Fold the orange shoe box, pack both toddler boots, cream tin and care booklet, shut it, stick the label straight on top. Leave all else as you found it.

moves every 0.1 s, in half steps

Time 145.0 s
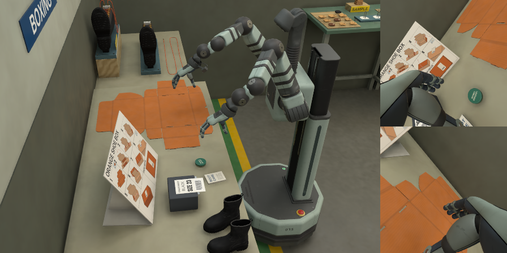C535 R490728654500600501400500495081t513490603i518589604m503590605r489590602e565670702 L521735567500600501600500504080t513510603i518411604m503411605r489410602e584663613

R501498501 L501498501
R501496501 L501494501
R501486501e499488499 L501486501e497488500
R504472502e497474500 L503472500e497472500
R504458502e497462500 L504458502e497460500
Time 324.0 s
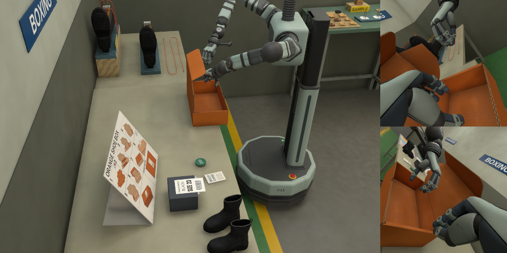C535 R525737734483593467452463421000t512535603i518542605m503541604r489542602e569661822 L527743692499596528558523422044t512491605i517438605m504431605r490437602e586669616

R522512488529518484500 L518476464528520501500t500496500i501505500m500505500r500505500
R517518486529520481500 L518478464530520499500t500495500i501505500m500505500r500505500
R515520486526520481500 L518478464530520499500t500495500i500505500m500505500r500505500
R515522486526520481500 L519476465528520501500t500495500i500505500m500505500r500505500
R513520488525520482500 L518478469525518501500t500495500i500505500m500505500r500505500
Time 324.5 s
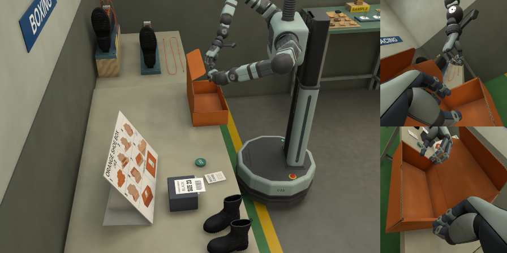C535 R529742731495600493434492425000t512535604i518542606m503541605r489542602e568649803 L531737683506585552544544422030t512485605i518445605m504439605r490445602e596679610

R509512492514514489500 L512486481517512500500t500494500i500505500m500505500r500505500
Lt500494500i500505500m500505500r500505500
Lt500494500i500505500m500505500r500505500
Lt500494500i500506500m500505500r500505500
Lt500494500i500506500m500506500r500505500
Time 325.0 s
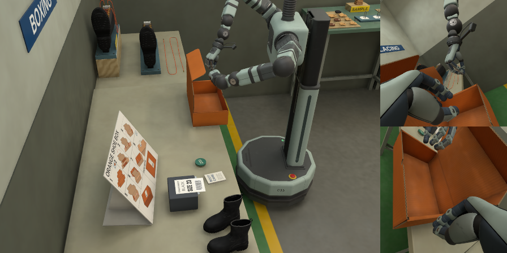C535 R530744730500600500429500429000t512535604i518542606m503541605r489542602e568647797 L532735681509581557539550423015t512477605i518453606m504446606r490452602e597681609

L503498500t500494500i500506500m500506500r500505500
R506498500 Lt500494500m500506500r500504500
R506498500 Lt500494500m500506500
Lt500494500m500506500
Lt500494499m500505499
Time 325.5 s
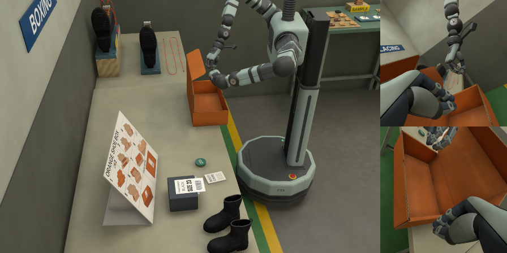C535 R531743730500600500429500429000t512535604i518542606m503541605r489542602e568647797 L532735680509581558539550423000t513470605i518459605m504454606r490457602e597681609

Lt500494498i500501499m500502499
Lt502483493i499508496m500504497
Lt501491497i499504498m500502499 B500502501
Lt501496499i500501500m499500500 B500510504
B500522509
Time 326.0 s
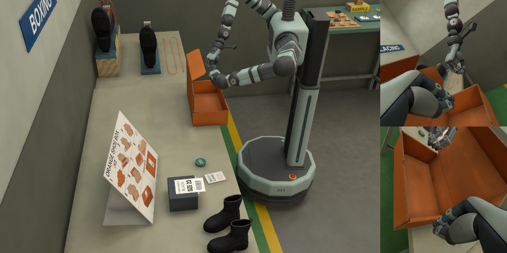C535 R531743729500600500430500429000t512535604i518542606m503541605r489542602e567647795 L532735680509581557540550423000t511466604i517461604m504458604r490458602e597681607

Li501500500 B500535514
R503500492503500500500 Li500501500 B500545518
Lt501497499m501500500 B499553521
B499557523
R503498500 Lt501497499 B499559524
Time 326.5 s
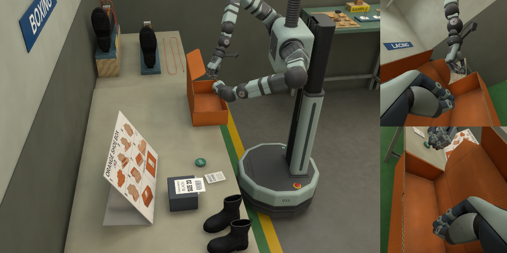C535 R531744697500600500435500424000t512535604i518542606m503541605r489542602e563647766 L535735648505581558545550426000t512466604i518458605m504458605r490458602e605681581

B499556524
Lt501496499 B499551522
B500544518
B500535514
Li499503499 B500523509
